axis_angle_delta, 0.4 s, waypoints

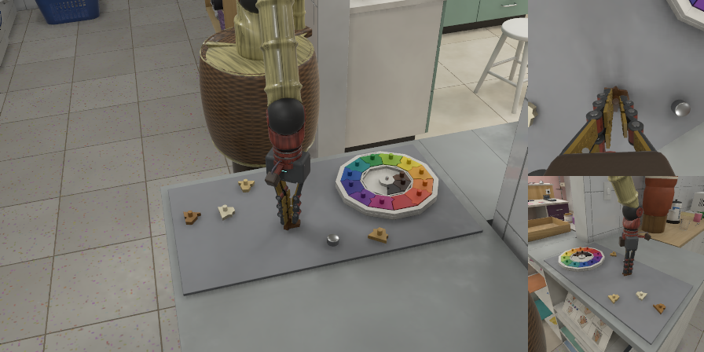R 548 -297 41, 0 1 -100, 86 50 0, 10. Base. Camera 1355 -893 922, -67 44 -60, 58 81 -6

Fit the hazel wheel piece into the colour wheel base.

position: 0.1 0.6 3.5; rotation: -0.19 -0.01 -0.98 1.8; gripper: 0.6
base: 0.0 0.0 0.0
